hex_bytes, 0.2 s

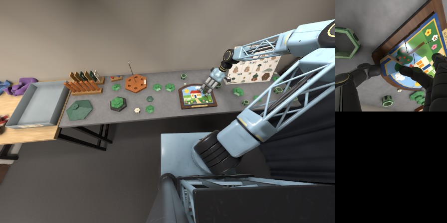R 347 747 621, -25 97 -7, -60 -21 -77, 37, tips 0 -32 158, 30 103 173, 0 28 160, -30 100 174. Base. Head -2 63. Camera 803, 0 89 45, 100 0 0

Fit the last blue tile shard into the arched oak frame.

7BA82387F7DC81F764DBA800800800800800800800800800800800800800800800800800
